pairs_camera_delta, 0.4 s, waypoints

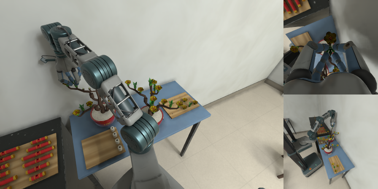R -373 -74 754, -4 69 72, 62 -55 57, 22, tips 0 -21 157, 21 0 158, 0 21 157, -21 0 158. Base. Head -45 44. Camera 790, 0 -72 -69

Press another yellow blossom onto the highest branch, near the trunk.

position x=+15 y=-25 z=-14 rotation rx=+4.6 ry=-3.3 rz=+3.0 thumb thumb_x=+0 thumb_y=+0 thumb_z=+0 index index_x=+0 index_y=+0 index_z=+0 middle middle_x=+0 middle_y=+1 middle_z=+0 ring ring_x=+0 ring_y=+0 ring_z=+0 | base forward=+0 left=+0 turn_left=+0.0
